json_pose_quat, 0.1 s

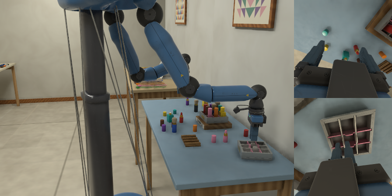R 518 -445 76, 0 0 -100, -59 -81 0, 12. L 514 139 161, 0 0 -100, 0 -100 0, 94. Base. Camera -488 -1294 625, 44 86 -27, 89 -46 -1
{"right": {"position": [0.518, -0.445, 0.076], "rotation": [0.001, 0.951, -0.309, 0.001], "gripper": 0.012}, "left": {"position": [0.514, 0.139, 0.161], "rotation": [0.000, -1.000, 0.000, 0.000], "gripper": 0.094}, "base": [0.000, 0.000, 0.000]}

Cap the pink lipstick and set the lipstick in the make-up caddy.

{"right": {"position": [0.508, -0.424, 0.101], "rotation": [0.001, 0.948, -0.317, 0.001], "gripper": 0.042}}
